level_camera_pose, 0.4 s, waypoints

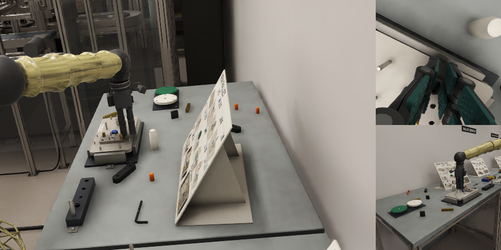R -254 599 1306, 1 100 1, 20 0 -98, 12. Base. Camera 672, -3 42 91, 100 8 0
R437650576501600501520500402012 B500500500

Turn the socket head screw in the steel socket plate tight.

R437650575501600500486500401000
